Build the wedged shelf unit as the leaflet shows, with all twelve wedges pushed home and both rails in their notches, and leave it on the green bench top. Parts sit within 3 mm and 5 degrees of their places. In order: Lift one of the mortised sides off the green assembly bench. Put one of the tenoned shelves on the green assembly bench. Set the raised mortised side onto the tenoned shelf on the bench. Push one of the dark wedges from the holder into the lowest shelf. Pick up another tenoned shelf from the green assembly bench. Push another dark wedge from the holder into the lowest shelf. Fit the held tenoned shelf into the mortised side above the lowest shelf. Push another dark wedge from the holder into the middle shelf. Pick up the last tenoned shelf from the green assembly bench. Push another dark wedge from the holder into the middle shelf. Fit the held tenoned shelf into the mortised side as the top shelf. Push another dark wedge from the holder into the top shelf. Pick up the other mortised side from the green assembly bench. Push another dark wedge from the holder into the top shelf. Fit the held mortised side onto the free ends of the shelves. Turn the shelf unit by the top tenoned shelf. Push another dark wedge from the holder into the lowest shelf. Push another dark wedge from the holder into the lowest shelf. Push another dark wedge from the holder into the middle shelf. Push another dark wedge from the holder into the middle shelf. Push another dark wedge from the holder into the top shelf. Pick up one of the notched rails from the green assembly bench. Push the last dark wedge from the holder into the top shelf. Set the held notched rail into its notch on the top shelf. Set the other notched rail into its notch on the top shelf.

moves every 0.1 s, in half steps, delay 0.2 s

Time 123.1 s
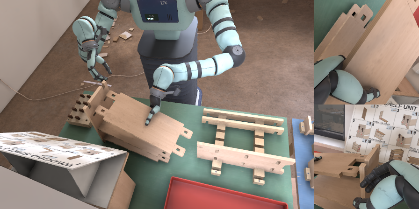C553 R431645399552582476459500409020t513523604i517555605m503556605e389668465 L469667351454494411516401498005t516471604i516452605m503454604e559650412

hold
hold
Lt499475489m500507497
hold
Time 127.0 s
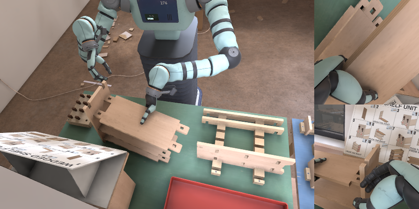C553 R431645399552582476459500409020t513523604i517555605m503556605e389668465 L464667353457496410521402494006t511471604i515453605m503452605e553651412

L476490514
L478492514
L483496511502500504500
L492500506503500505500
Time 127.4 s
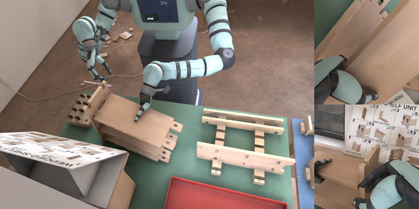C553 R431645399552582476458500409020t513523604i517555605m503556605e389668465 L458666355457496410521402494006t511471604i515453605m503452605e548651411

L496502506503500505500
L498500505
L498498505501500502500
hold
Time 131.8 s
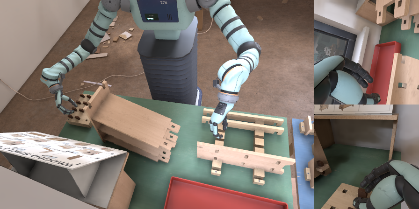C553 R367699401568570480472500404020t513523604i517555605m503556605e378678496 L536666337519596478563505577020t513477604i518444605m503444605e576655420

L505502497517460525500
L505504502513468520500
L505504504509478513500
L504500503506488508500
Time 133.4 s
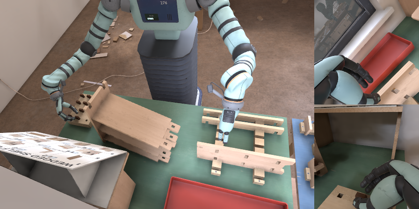C553 R367706394568571481473500404018t513524604i517554605m503554605e381676487 L537668336500600500528500596020t513477604i518444605m503444605e572655418

Rt500503500i500496500m500495500
R501496502t500503500i500496500m500496500 L501496502500500500500
Rt500503500
Rt500503500
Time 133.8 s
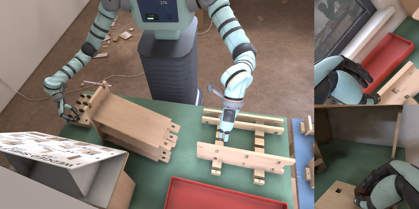C553 R367708394568571481473500404009t513528604i517549605m503549605e381677487 L537668336500600499528501596020t513477604i518444605m503444605e572655419

Rt500499500i501500500
R501494502t501510497i500493498m501496499
R501476502t502520492i499487495m501493497
R501454502t503527487i498483491m501490495
R504436503498502501500t503524488i499484492m500491495
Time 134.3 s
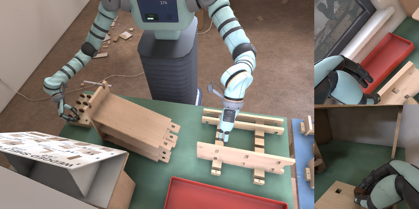C553 R367707394568571481473500404005t513530604i518547605m504547605e381677487 L537668336500600500528500596020t513477604i518444605m503444605e572655418

R507422501497502504500t503524489m500490495
R515402495495502507500t503522490i497485493
R525384487494504510500t503521491m500492497e480478497
R537378481492504511500t502520491i501485494m500494497e484476486 L501498502
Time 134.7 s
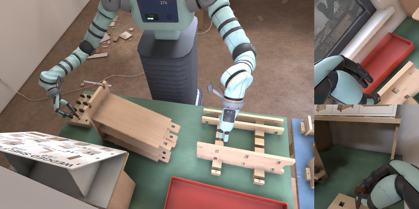C553 R368693393566572479472498404003t513531604i515547604m504546604e377674490 L537668336500600500528500596020t513477604i518444605m503444605e572655418

R550380475492504511500t501519492i497488495e486470476
R561386469491504509500t501516494i496491496e490468467
R568392466491506509500t501514495i496492496m501494497e495466455
R575400462491506509500t501513496i498492497m501495498e502466447
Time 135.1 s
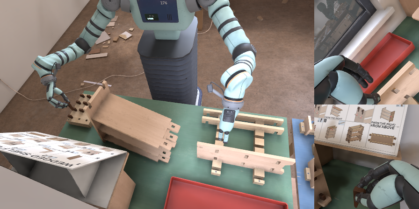C553 R377667388559576473469490405004t514530604i520546605m503547605e373667486 L537668336500600500528500596020t513477604i518444605m503444605e572655418

R584406457491504509500t500512496e511466438
R591418454489504510500t501514495e521468431
R597432453489506510500t501513495e532476430
R591460458488506508500
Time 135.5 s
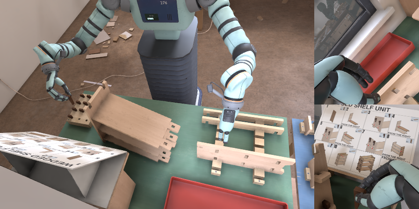C553 R394646379552578466466482408004t514530604i518547605m504547605e375660473 L537668336500600500528500596020t513477604i518444605m503444605e572655418

R578490465490504507500
R554508477494502505500
R529516490
R513514498
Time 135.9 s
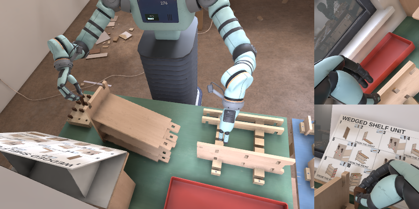C553 R412640369545579459464474410004t514530604i518547605m504547605e383659464 L537668335500600500528500596020t513477604i518444605m503444605e572656418

R504506500
hold
hold
hold
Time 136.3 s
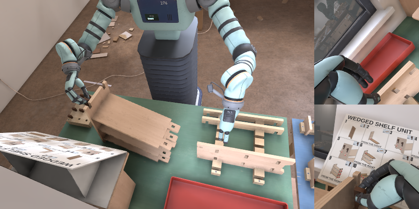C553 R415643368545579458464473411004t514530604i518547605m504547605e384661463 L537668336500600500528500596020t513477604i518444605m503444605e572656418

R504502500494502505500
R508508498489504510500
R506508499
R501504502
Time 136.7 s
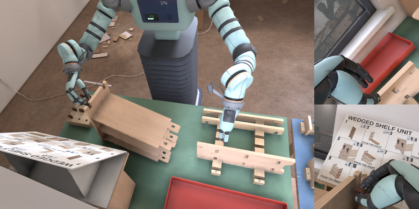C553 R416644367541579454464468412004t514530604i518547605m504547605e385663464 L537668336500600500528500596020t513477604i518444605m503444605e572656418

R500502504
R500502504
R500500504509502495500
R501498502521504492500
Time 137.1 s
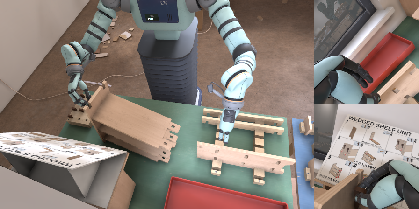C553 R416646368541579453464467413004t514530604i518547605m504547605e385664464 L537668336500600500528500596020t513477604i518444605m503444605e572656418

R500498500526506489500
R498498501527506486500
R497498499521504489500
R496498497515502495500 L500496504
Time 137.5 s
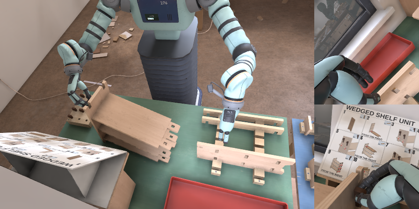C553 R416646368546582466458486410004t513530604i518546605m504547605e386658460 L537668335500600500528500596020t513477604i518444605m503444605e572656418

R495500496508502498500
R496502493t501514495i499491496m500493497
hold
hold
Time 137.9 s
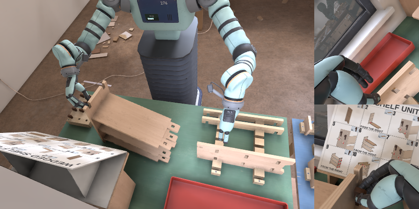C553 R415647366547583471457494410004t513530604i518546605m504547605e386656458 L537668336500600500528500596020t513477604i518444605m503444605e572656418

hold
R497510504
R495520503
R492524502501500497500
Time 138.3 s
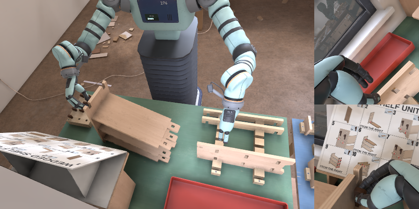C553 R415648366547583471457494410004t513530604i518546605m504547605e386656458 L537668336500600500528500596020t513477604i518444605m503444605e572656418

R492524502
R495522503500500500500
R495520503t501511496i500493497m500496498
R495520503t500504499i500498499m500499500
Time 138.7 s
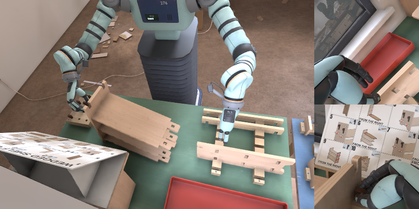C553 R414652366548583471457494410004t513530604i518546605m504546604e386659460 L537668336500600500528500596020t513477604i518444605m503444605e572656418

Rt500499500i500501500m500501501
R496514500m500502501
R497510499t500499500i500502500m499503502
R498506501t500498500i500503500m500504502
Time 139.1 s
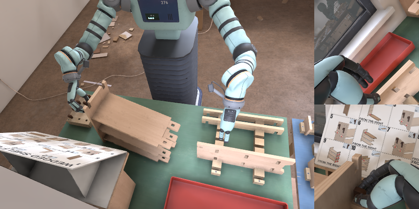C553 R414653366548583471457493410007t514527604i518548605m505546603e386659460 L537668336500600500528500596020t513477604i518444605m503444605e572656418

R498502501t500495500i500507500m499510503
R496498502t499494500m499512503
R495496503t499496500i500505500m499514503
R495496503t499500500m498513503
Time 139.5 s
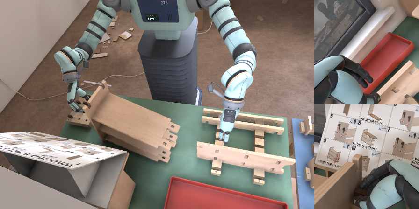C553 R414653366548583471457494410015t513523604i518553605m504549603e386659460 L537668336500600500528500596020t513477604i518444605m503444605e572656418

Rm498510502
Rm500500501
Rt500501500m501495499
hold
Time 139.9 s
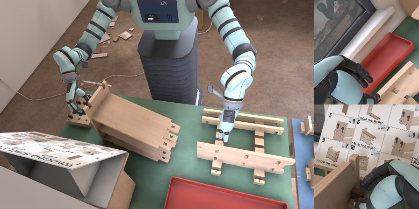C553 R413653366548583472457494410023t512523604i518556605m503561606e386659460 L537668335500600500528500596020t513477604i518444605m503444605e572656418

hold
R489478510m500499500 L517508489
R477464516 L535522476
R455486530496500500500e481506525 L546532467
